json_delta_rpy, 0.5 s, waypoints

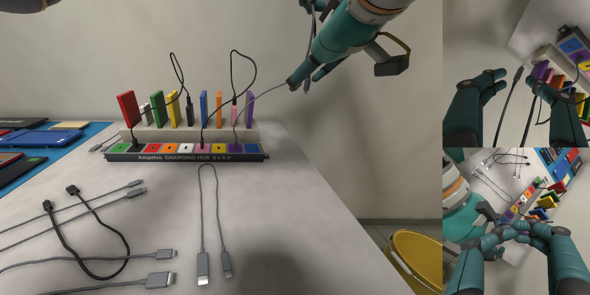R 514 -139 315, 1 58 -82, 64 62 44, 0, tips 0 -6 130, 12 3 131, -12 4 131. L 535 -174 210, 77 -5 -64, -34 82 -47, 32, tips 0 25 145, 12 -24 146, -12 -24 147. Base. Head 0 33. Camera 197 0 260, 84 0 -54, 0 -100 0

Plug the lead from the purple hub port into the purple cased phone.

{"right": {"position": {"x": 0.1, "y": -0.9, "z": -1.0}, "rotation": {"roll": -0.5, "pitch": 0.0, "yaw": 0.0}, "thumb": {"thumb_x": 0.0, "thumb_y": 8.2, "thumb_z": -5.1}, "index": {"index_x": 0.0, "index_y": -6.0, "index_z": -3.7}, "middle": {"middle_x": 0.0, "middle_y": -7.0, "middle_z": -4.1}}, "left": {"position": {"x": -5.6, "y": 0.2, "z": 2.2}, "rotation": {"roll": 0.0, "pitch": -0.1, "yaw": -0.1}, "grip": 0.17, "thumb": {"thumb_x": 0.0, "thumb_y": -5.0, "thumb_z": 0.0}, "index": {"index_x": 0.0, "index_y": 4.0, "index_z": 0.0}, "middle": {"middle_x": 0.0, "middle_y": 5.0, "middle_z": 0.0}}, "base": {"forward": 0.2, "left": -0.1, "turn_left": 0.0}, "head": {"pan": -0.1, "tilt": 0.0}}
